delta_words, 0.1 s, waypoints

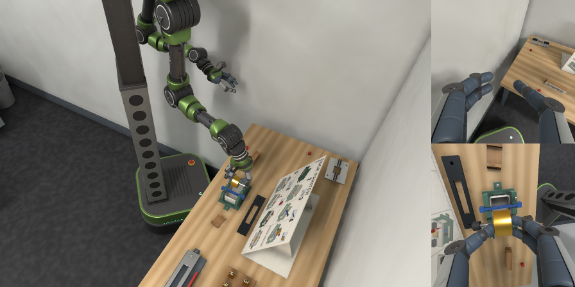R 102 1091 804, -10 99 5, -86 -11 49, 23, tips 0 -20 144, 12 20 147, -12 20 146. L 101 990 1295, 82 57 -6, -7 0 -100, 34, tips 0 26 145, 12 -25 147, -12 -25 147. Base. Camera 1229, 1 74 68, 100 -1 0

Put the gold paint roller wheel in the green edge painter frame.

R right 5 down 13 away 9 tipaway 0 close 14t500535481i500471487m500473488 L down 1 tipaway 0 open 1t500500500i500500500m500500500 B500500500
